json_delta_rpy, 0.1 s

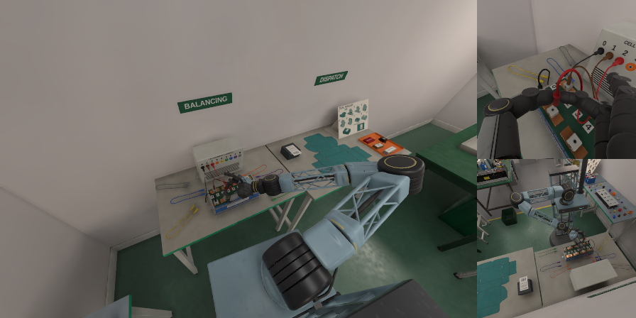R 529 81 195, 47 76 -44, 85 -53 0, 5, tips 0 -16 156, 30 96 176, 0 13 158, -30 96 176. Camera 17 176 953, 67 -23 -71, -33 -94 0

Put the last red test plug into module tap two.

{"arm": {"position": {"x": -0.1, "y": -0.2, "z": -3.8}, "grip": 0.00}}
